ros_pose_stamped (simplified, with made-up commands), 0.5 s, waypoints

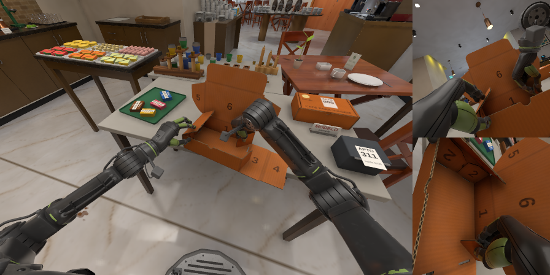R 540 -93 852, 12 -33 -94, 87 49 -7, 0, tips 16 41 123, 23 53 125, 6 51 123, -10 43 56, -22 42 51. L 498 116 890, 59 -56 -58, -58 20 -79, 38, tips 14 -28 126, 22 -80 129, 6 -81 125, -10 -40 60, -21 -40 54. Base. Head 6 45. Camera 100 11 1283, 70 7 -71, 10 -99 0
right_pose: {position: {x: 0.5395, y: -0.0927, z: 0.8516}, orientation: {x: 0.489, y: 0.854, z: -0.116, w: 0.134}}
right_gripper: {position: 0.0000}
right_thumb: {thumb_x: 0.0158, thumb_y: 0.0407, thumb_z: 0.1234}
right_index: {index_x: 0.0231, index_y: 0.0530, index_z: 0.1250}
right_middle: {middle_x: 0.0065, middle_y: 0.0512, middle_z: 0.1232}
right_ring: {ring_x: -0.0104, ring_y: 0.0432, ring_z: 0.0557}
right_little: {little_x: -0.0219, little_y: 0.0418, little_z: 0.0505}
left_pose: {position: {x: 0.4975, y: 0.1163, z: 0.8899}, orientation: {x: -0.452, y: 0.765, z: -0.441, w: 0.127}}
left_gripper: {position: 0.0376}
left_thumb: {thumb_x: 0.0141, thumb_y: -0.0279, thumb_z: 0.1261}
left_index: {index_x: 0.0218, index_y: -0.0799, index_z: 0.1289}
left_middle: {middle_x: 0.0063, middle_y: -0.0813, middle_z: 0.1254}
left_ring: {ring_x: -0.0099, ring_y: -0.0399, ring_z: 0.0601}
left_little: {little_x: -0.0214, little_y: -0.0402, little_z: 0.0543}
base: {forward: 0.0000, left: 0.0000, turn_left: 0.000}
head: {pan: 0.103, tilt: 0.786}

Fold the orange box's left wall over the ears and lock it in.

right_pose: {position: {x: 0.5392, y: -0.0929, z: 0.8430}, orientation: {x: 0.487, y: 0.856, z: -0.119, w: 0.123}}
right_thumb: {thumb_x: 0.0204, thumb_y: 0.0777, thumb_z: 0.1016}
right_index: {index_x: 0.0188, index_y: 0.0339, index_z: 0.1151}
right_middle: {middle_x: 0.0044, middle_y: 0.0357, middle_z: 0.1144}
right_ring: {ring_x: -0.0102, ring_y: 0.0426, ring_z: 0.0557}
right_little: {little_x: -0.0214, little_y: 0.0412, little_z: 0.0516}
left_pose: {position: {x: 0.4967, y: 0.0988, z: 0.8683}, orientation: {x: -0.350, y: 0.857, z: -0.362, w: 0.114}}
left_gripper: {position: 0.0589}
left_thumb: {thumb_x: 0.0148, thumb_y: -0.0076, thumb_z: 0.1249}
left_index: {index_x: 0.0223, index_y: -0.0901, index_z: 0.1281}
left_middle: {middle_x: 0.0063, middle_y: -0.0946, middle_z: 0.1253}
left_ring: {ring_x: -0.0099, ring_y: -0.0399, ring_z: 0.0626}
left_little: {little_x: -0.0214, little_y: -0.0403, little_z: 0.0565}
head: {pan: 0.101, tilt: 0.785}
